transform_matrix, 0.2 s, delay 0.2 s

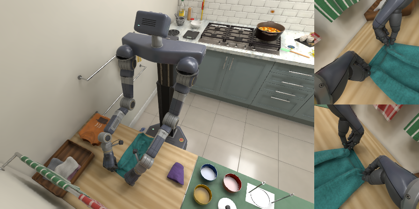R 604 -76 810, -4 12 -99, 89 46 2, 0, tips 15 38 126, 20 52 126, 5 53 126, -13 48 122, -28 49 109. L 619 57 808, -6 -12 -99, -84 53 -1, 0, tips 14 -40 124, 20 -53 126, 4 -49 124, -13 -47 122, -28 -49 109. Base. Camera 813 411 1899, -58 -33 -75, -44 90 -6
right matrix: -0.456 0.889 -0.045 0.604 0.880 0.458 0.124 -0.076 0.130 0.017 -0.991 0.810; gripper: 0.000; thumb: 0.015 0.038 0.126; index: 0.020 0.052 0.126; middle: 0.005 0.053 0.126; ring: -0.013 0.048 0.122; little: -0.028 0.049 0.109
left matrix: -0.532 -0.845 -0.055 0.619 -0.837 0.535 -0.115 0.057 0.127 -0.015 -0.992 0.808; gripper: 0.000; thumb: 0.014 -0.040 0.124; index: 0.020 -0.053 0.126; middle: 0.004 -0.049 0.124; ring: -0.013 -0.047 0.122; little: -0.028 -0.049 0.109
base: 0.000 0.000 0.000

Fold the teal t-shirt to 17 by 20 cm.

right matrix: -0.459 0.888 -0.022 0.596 0.880 0.458 0.122 -0.076 0.119 0.037 -0.992 0.827; thumb: 0.019 0.072 0.110; index: 0.019 0.033 0.118; middle: 0.005 0.044 0.121; ring: -0.013 0.047 0.122; little: -0.028 0.050 0.109
left matrix: -0.535 -0.844 -0.033 0.610 -0.837 0.535 -0.117 0.057 0.116 -0.035 -0.993 0.826; thumb: 0.018 -0.069 0.111; index: 0.020 -0.034 0.118; middle: 0.005 -0.043 0.121; ring: -0.013 -0.048 0.122
